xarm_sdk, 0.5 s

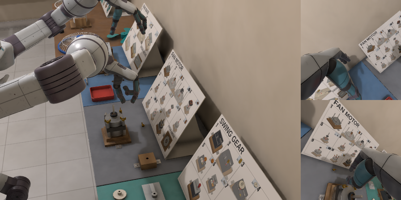R 701 70 155, 1 -22 -98, 98 -18 5, 8, tips 22 37 153, 24 77 154, 8 54 92. L 709 398 321, 0 0 -100, -100 0 0, 119, tips 22 14 152, 30 -130 154, 6 -130 154. Camera 737 -1275 1004, 3 84 -54, 100 -5 -2
right.set_servo_cartesian([700.7, 70.2, 155.2, 176.9, 12.3, 79.0])
right.set_gripper_position(57)
right.move_thumb(21.6, 37.1, 152.6)
right.move_index(23.6, 76.6, 154.2)
right.move_middle(8.2, 54.3, 92.1)
left.set_servo_cartesian([709.1, 397.5, 320.9, -180.0, -0.1, -90.0])
left.set_gripper_position(850)
left.move_thumb(21.5, 13.7, 151.9)
left.move_index(29.9, -129.6, 153.6)
left.move_middle(5.8, -130.1, 154.5)

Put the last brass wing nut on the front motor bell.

right.set_servo_cartesian([737.0, 70.1, 137.8, 176.9, 11.8, 100.9])
right.set_gripper_position(68)
right.move_thumb(21.4, 36.0, 153.3)
right.move_index(23.7, 79.4, 155.1)
right.move_middle(8.7, 54.3, 92.7)
left.set_servo_cartesian([709.3, 397.4, 320.8, -180.0, 0.0, -90.0])
